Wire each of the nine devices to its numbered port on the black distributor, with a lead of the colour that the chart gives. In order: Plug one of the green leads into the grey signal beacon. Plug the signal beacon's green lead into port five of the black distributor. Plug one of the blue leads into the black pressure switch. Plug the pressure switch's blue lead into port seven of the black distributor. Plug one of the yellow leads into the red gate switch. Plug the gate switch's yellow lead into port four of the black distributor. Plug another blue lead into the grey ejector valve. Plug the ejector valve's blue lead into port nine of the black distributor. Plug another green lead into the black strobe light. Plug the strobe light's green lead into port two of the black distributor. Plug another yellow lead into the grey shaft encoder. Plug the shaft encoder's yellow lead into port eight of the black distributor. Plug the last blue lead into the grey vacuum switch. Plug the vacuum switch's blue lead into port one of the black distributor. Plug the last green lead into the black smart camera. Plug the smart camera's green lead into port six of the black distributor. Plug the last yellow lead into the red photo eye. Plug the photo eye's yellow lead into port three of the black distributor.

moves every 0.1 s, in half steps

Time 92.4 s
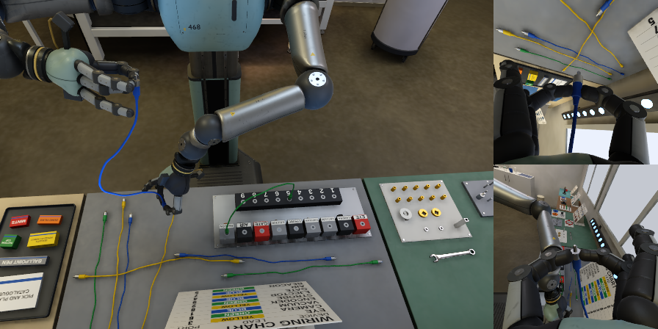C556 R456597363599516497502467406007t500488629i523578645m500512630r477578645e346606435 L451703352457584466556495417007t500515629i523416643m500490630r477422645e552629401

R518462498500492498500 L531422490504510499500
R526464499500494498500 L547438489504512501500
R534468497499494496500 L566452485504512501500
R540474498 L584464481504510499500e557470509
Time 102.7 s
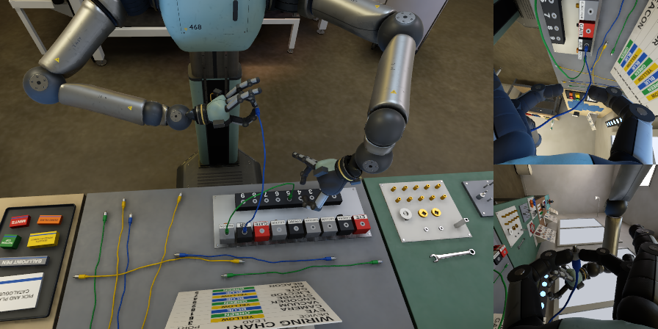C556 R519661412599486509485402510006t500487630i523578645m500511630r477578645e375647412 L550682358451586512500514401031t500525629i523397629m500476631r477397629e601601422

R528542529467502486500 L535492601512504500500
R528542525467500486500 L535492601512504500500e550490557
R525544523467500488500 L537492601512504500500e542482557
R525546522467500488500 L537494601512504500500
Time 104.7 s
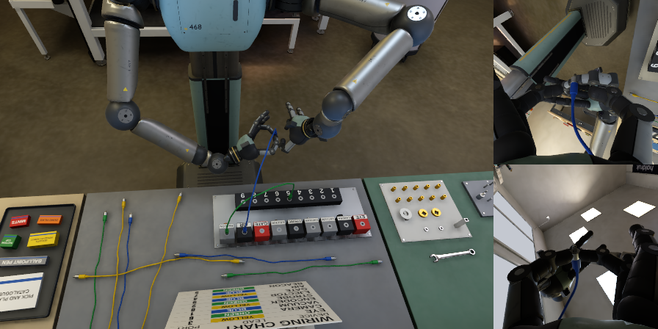C556 R538707426587469537454473585006t500487630i523578645m500511630r477578645e416673414 L543701420465579551469542415031t500525629i523397629m500476631r477397629e611605432

L476502493
R498498502498500500500
hold
R498498502
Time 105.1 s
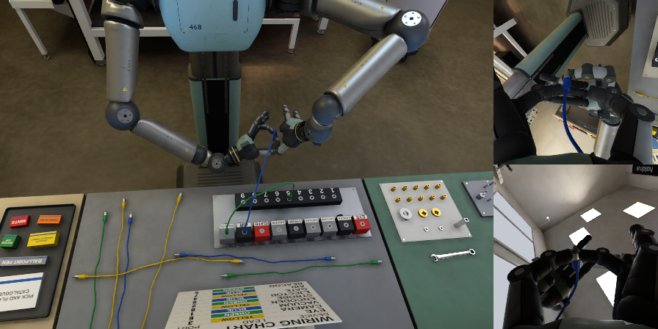C556 R538707426588470538454474585006t500487630i523578645m500511630r477578645e416673414 L540701419468579553466542416031t500525629i523397629m500476631r477397629e608605429

hold
hold
R494498499 L496498501
L496500501
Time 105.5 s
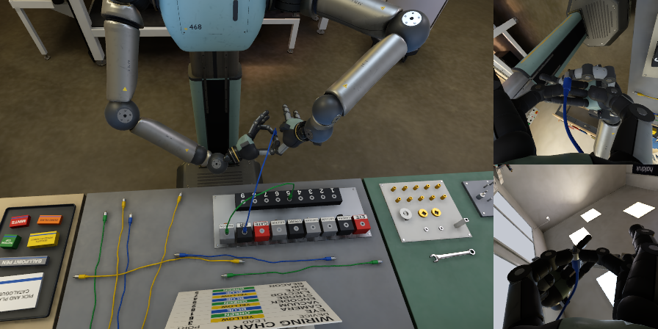C556 R538707426588470538454474585006t500487630i523578645m500511630r477578645e416673414 L540701419467579552466542416031t500525629i523397629m500476631r477397629e608605429

R496498501
L498498502
hold
hold
L492502512498498502500
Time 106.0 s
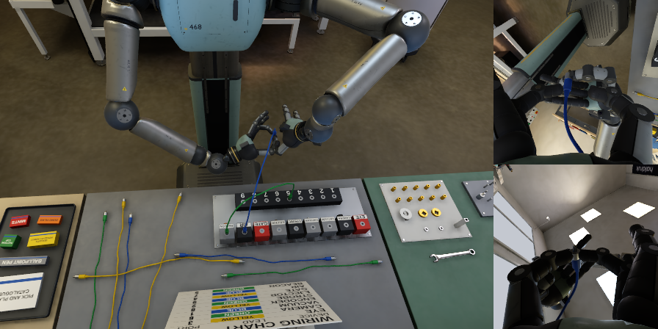C556 R537707426588470538454474585006t500487630i523578645m500511630r477578645e416673414 L540701419467579552466542416031t500525629i523397629m500476631r477397629e608605429

L485506526497498507500
L482510534498498509500
L484510532498496509500
L488506521
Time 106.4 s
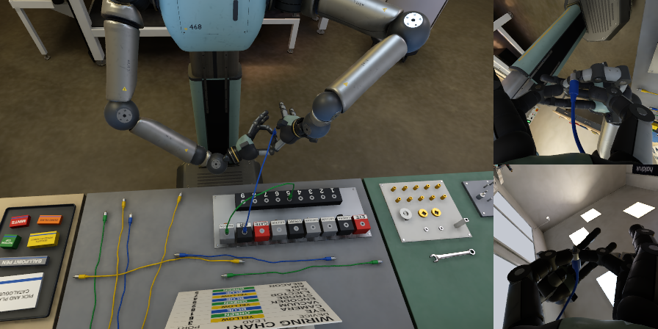C556 R537707426588470538454474585006t500487630i523578645m500511630r477578645e416673414 L537703425462578550465538414031t500525629i523397629m500476631r477397629e611608433

L494500509498498502500
L496498503
Lt500499500m500501500
Lt500495500m500505500
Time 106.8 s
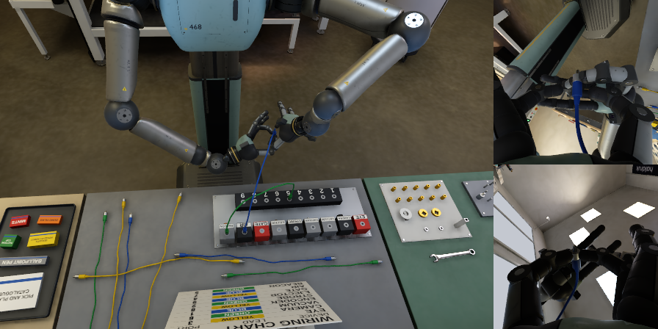C556 R537707426588470538454474585006t500487630i523578645m500511630r477578645e416673414 L536704426461578550466538414031t500525629i523397629m500477631r477397629e612609434

hold
Lm500505500
Lt500497500m500505500
Lt500498500m500505500
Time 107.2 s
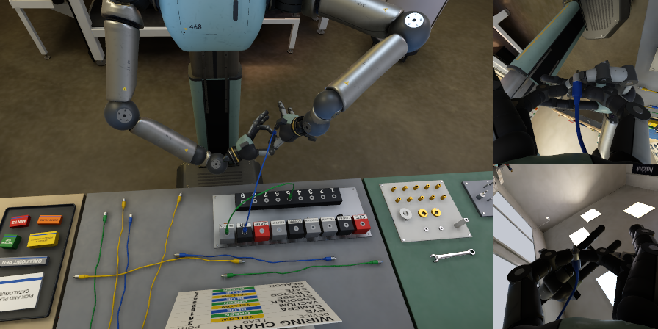C556 R537707426588470538454474585006t500487630i523578645m500511630r477578645e416673414 L536704426461577550466538414020t500521629i523397629m500483631r477397629e612609434

Lt500497500m500505500
Lt500497500m500505500
Lt500496500m500505500
Lt500496500m500505500
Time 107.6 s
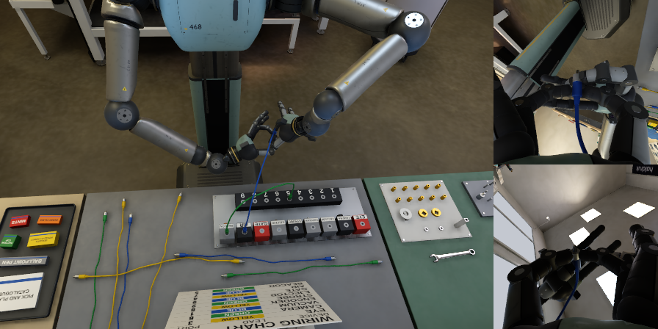C556 R537707426588470538454474585006t500487630i523578645m500511630r477578645e416673414 L536704426461577550466538414012t500518629i523397629m500488631r477397629e612609434

Lt500496500m500505500
Lt500499499m500503499
Lt500493495i500502502m500513492r500504503
Lt500487490i500505505m500522483r500506505
Lt500484488i500506505m500525479r500506505
Rt500517488m500474478 Lt500485490i500507506m500524481r500506505
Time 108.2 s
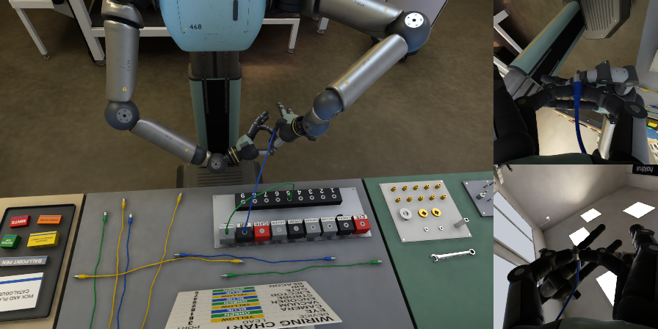C556 R538706426588470538454474585006t500487630i523578645m500511630r477578645e416673414 L536704426461577550466538414007t500515628i523401633m500490630r477402633e612609434

Lt500483490i500506505m500526480r500506505
Li500506505r500507505
Li500506505r500507504
Rt500515490m500477482 Lr500507504
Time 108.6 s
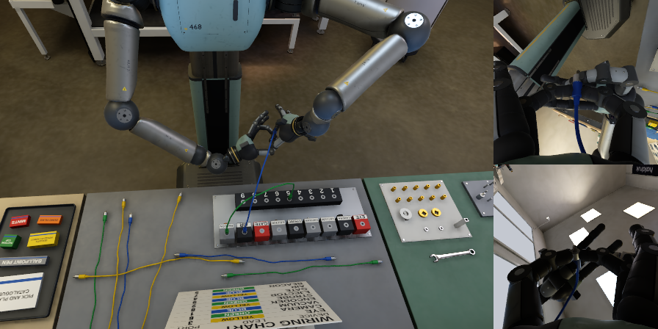C556 R537707426588470538454474585006t500487630i523578645m500511630r477578645e416673414 L536704426461577550466538414007t500515628i523408638m500490631r477410639e612609434

Rt500506496m500489493 Li500503502m500527479r500507504
Rt500499500m500499500 Lr500507504
Rm500501500 Lr500507504
Rt500499500 Li500499499r500506503
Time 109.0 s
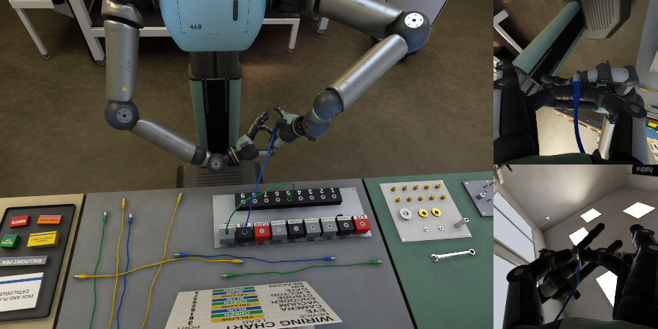C556 R537707426588470538454474585008t500486630i523578645m500512631r477578645e416673414 L536704426461577550466538414007t500514628i523413641m500490631r477417643e612609434

Rt500499500m500502500
Rt500497500m500503500
Rt500493500i500506497m500506500r500506497
Rt500490499i500515492m500507500r500513493
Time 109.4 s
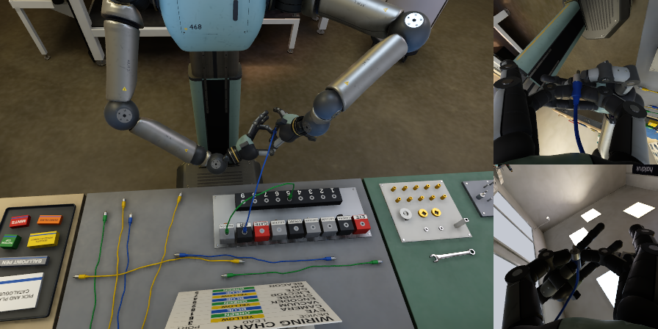C556 R537707426588470538454474585013t500484630i523579644m500515630r477578645e416673414 L536704426461577550466538414007t500514628i523416643m500490631r477421645e612609434

Rt500492499i500517491r500514492
Rt500497499i500513492r500517490
Ri500511491r500513491
Ri500505495r500510492
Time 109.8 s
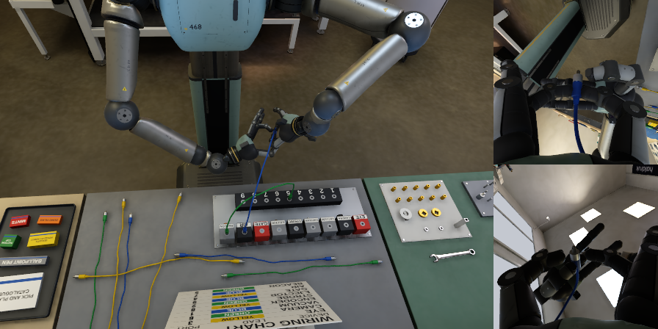C556 R538707426588470538454474585025t500477629i523595636m500520631r477597634e416673414 L536704426461577550466538414007t500514628i523416643m500490631r477421645e612609434

R487510498i500504496
R473524495r500503497
R455530491
R443532483i500505496
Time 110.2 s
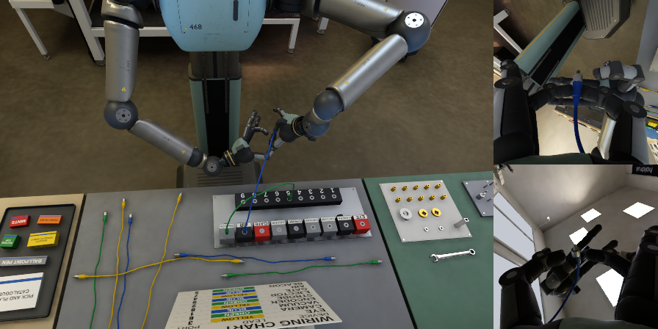C556 R532711425588470538454474585025t500478629i523595636m500520631r477602629e413674416 L536704426461577550466538414007t500514628i523416643m500490631r477421645e612609434

R437532480
R439532480r500501500
R456522486i500504497
Ri500504496
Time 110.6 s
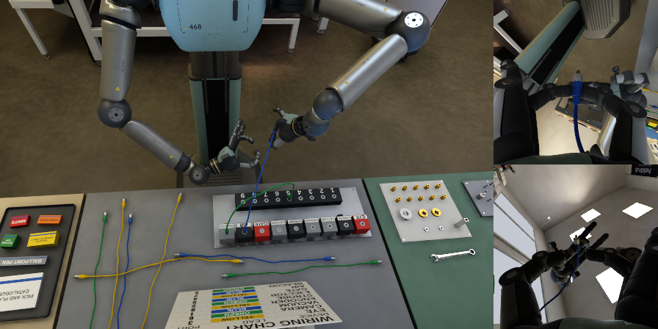C556 R521717420588470538454474585025t500478629i523599632m500520631r477603629e408676419 L536704426461577550466538414007t500514628i523416643m500490631r477421645e612609434

hold
hold
hold
hold
hold
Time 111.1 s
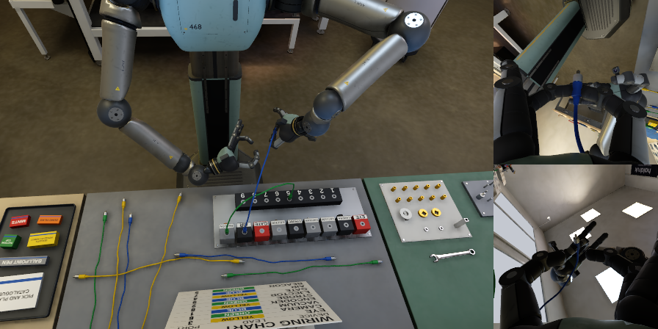C556 R521717420588470538454474585025t500478629i523602629m500520631r477603629e408676419 L536704426461577550466538414007t500514628i523416643m500490631r477421645e612609434

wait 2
R500498502
R486498501499504504500t500499500m500502500
R452502495497514515500e445464479
R425506491495522526500 Lt500485490m500527477r500502501
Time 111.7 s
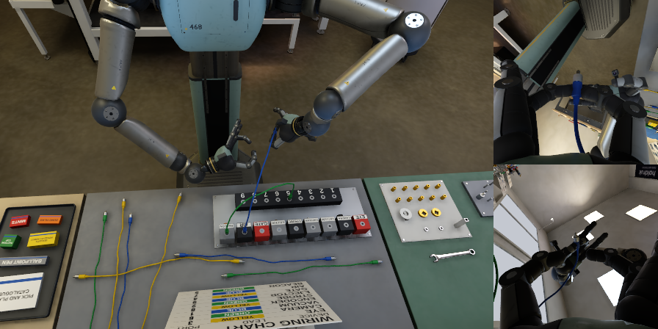C556 R517718420591475534460473587026t500477629i523602629m500521631r477603629e403672417 L536704426461577550466538414007t500514628i523416643m500490631r477421645e612609434

R414506489495522527500t500499500
R414506489495522527500
R416506490496524529500
R418506490496524529500e407444523
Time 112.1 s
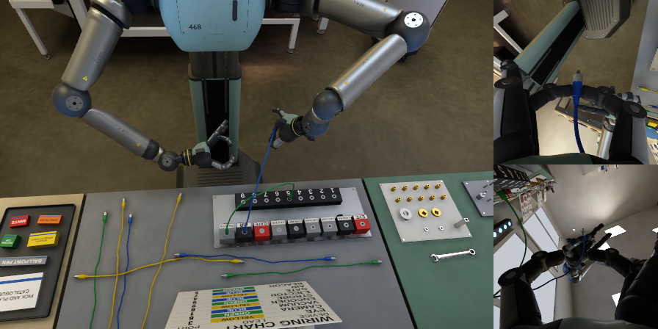C556 R499720416598496517483469594028t500477629i523602629m500522631r477603629e382658414 L536704426461577550466538414007t500515628i523416643m500490631r477422645e612609434

R418506490494524530500e406450541
R418506490494522530500e414452548 L498504498498494500500
R416506488496522529500e421452553 L498516492494482499500
R418508490495522527500 L500526490492470500500
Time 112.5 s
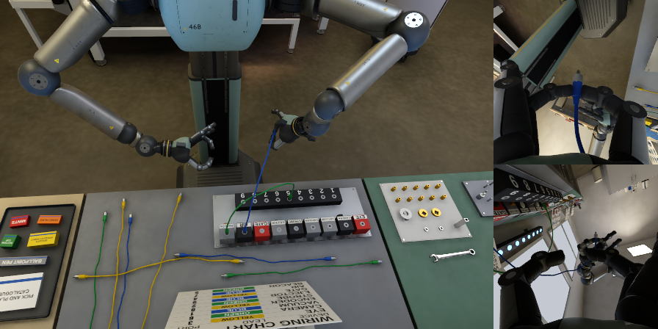C556 R481722413598519499506472596028t500477629i523602629m500522631r477603629e363647424 L536705425458578546471536411007t500515628i523416643m500490631r477423645e614610436

R420508490496524529500 L500528490490464500500
R422506489496524529500e448456553 L500528488488464500500
R420506490500522529500e451458559 L500530488488464500500
R420508490503522526500 L500530488490466500500
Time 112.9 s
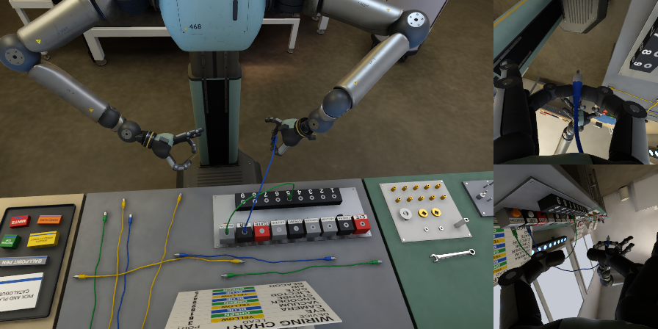C556 R463724410590539482529478593028t500477629i523602629m500522631r477603629e350637436 L535712421448581527496529404007t500515628i523416643m500490631r477423645e620615447

R418508488508524527500 L499530486490464500500
R416506488511524526500 L497530486487464498500e516510538
R420504490515522524500 L500528488487466498500
R418506490517524525500 L500528488489464498500
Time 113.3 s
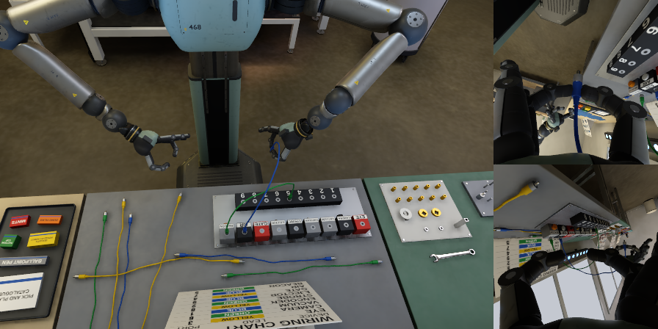C556 R445726407576558471549478585028t500477629i523602629m500522631r477603629e343627447 L535719417445583506521521405007t500515628i523416643m500490631r477423645e623618454

R420506490517524525500 L500528490491464496500
R418508490515524525500 L500530488489464496500
R420508488515522525500 L498530488489466496500
R420506488517524523500 L498528488491466494500
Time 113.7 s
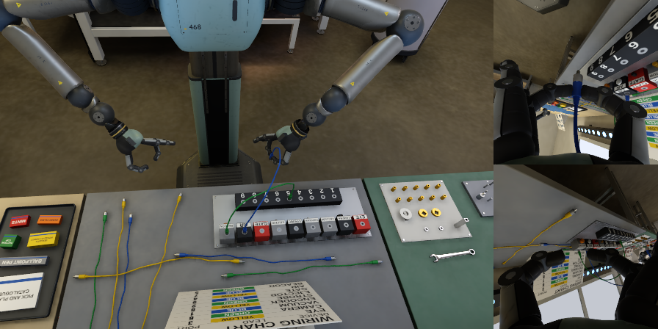C556 R427729404558574467567480572028t500477629i523602629m500522631r477603629e339620456 L534726414448584486547514413007t500515628i523416643m500490631r477423645e624622459

R420506488517524523500 L499528486491464494500
R420508488517524525500 L499528484491466496500
R422508487517524525500 L496528480493470495500
R429512484517524525500 L494526473493476495500
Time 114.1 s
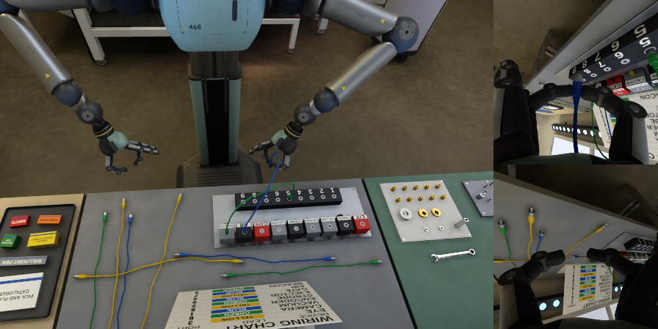C556 R409731401538587468582485556028t500477629i523602629m500522631r477603629e338616460 L534732410458585469567507426007t500515628i523416643m500490631r477423645e623627458

R442520477521524522500 L492522461493482497500
R459530469522524518500 L492520451496488499500e479514457
R480542461524522516500e524528416 L490518443498494498500
R495550454526524515500e537534392 L490516439
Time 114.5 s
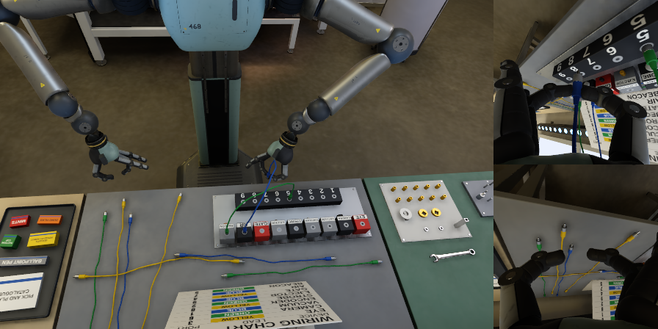C556 R399737395520596478592490538028t500477629i523602629m500522631r477603629e341620450 L532737399463585463574503433007t500515628i523416643m500490631r477423645e618631449

R502552451527524513500e548534386 L492514440500498500500
R507554452527524513500e558540392 L497508444
R509554451527524513500e569546396 L500500451
R509546462522522510500e565538416 L503498465
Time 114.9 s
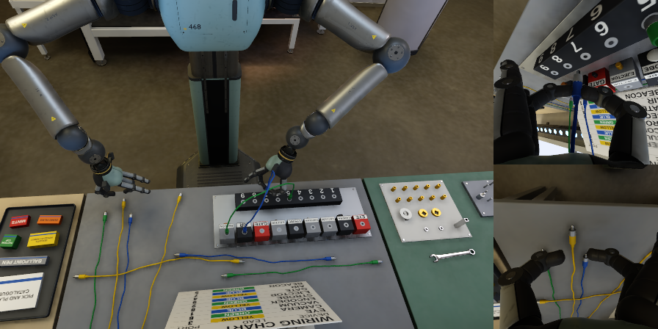C556 R399750384508600496598493519028t500477629i523602629m500522631r477603629e353628427 L531739386463585463575504434007t500515628i523416643m500490631r477423645e614632441

R506522480513512505500 L503498483
R502504498
hold
Lt500485491m500528476
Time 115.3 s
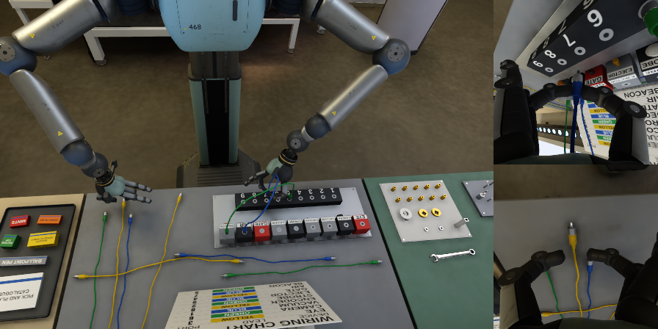C556 R400753381505600501599494513028t500477629i523602629m500522631r477603629e358631421 L532739384463585462575503434007t500515628i523416643m500490631r477423645e613632440

hold
hold
R502500500 L502500500
L502500502
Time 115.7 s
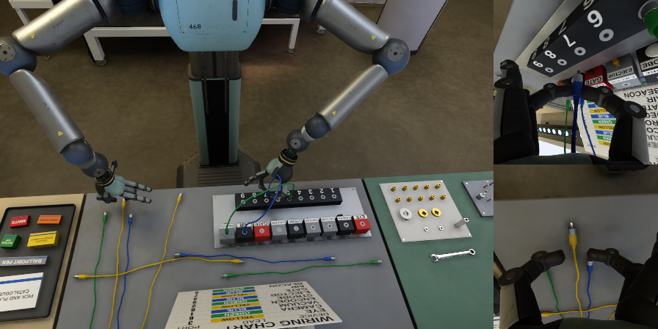C556 R400753381505600501599495513028t500477629i523602629m500522631r477603629e358631421 L532740384463585462575503434007t500515628i523416643m500490631r477423645e613632440

R502498502
hold
hold
L503514504
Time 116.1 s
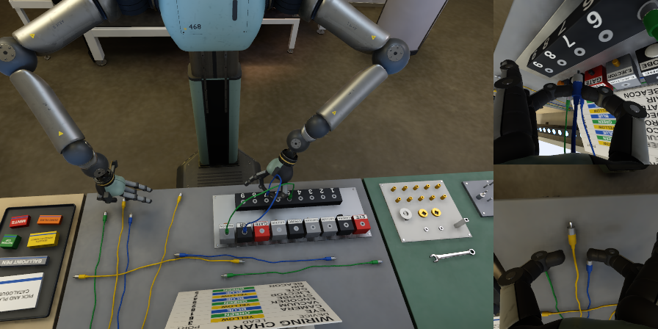C556 R400753381505600501599495514028t500477629i523602629m500522631r477603629e358631421 L532740384463585462575503434007t500515628i523416643m500490631r477423645e613632440

L503528505
L501528504
L500520502
L500516502
